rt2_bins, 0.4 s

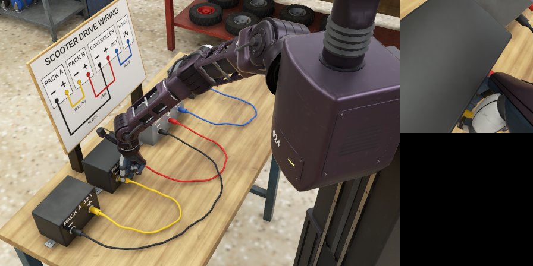R 376 -439 44, 45 36 -82, -60 -56 -57, 9, tips 8 30 103, 19 51 105, 6 52 105, -8 35 48, -18 35 43. Base. Camera 421 492 1072, -21 -70 -68, -96 29 0

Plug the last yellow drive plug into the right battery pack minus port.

0 125 131 126 128 128 128 255 128 128 128 128 129 129 128 128 128 128 128 128 128 128 128 128 128 128
